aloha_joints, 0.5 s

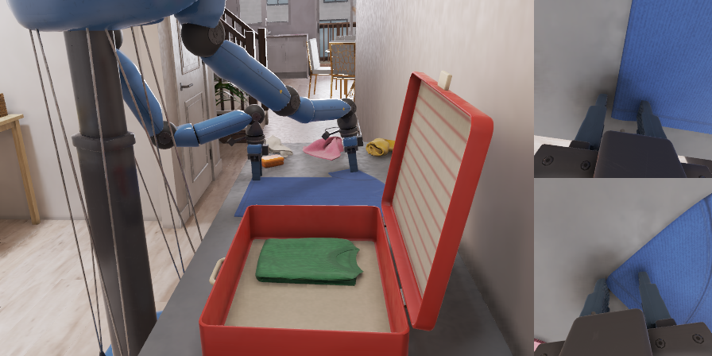R joints 9 48 36 -6 -78 52, 691 -341 18, 7 -12 -99, -87 -50 0, 40. L joints -39 18 86 0 -104 -20, 439 -79 15, 0 0 -100, -86 -50 0, 41. Torso joints 667. Base. Camera -857 -1138 574, 75 58 -32, 60 -80 -4
[-0.686, 0.316, 1.499, 0.003, -1.817, -0.355, 0.43, 0.163, 0.830, 0.622, -0.113, -1.364, 0.900, 0.43, 0.667, 0.000, 0.000, 0.000]

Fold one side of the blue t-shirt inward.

[-0.685, 0.318, 1.484, 0.004, -1.804, -0.355, 0.43, 0.165, 0.849, 0.569, -0.114, -1.330, 0.902, 0.43, 0.667, 0.000, 0.000, 0.000]
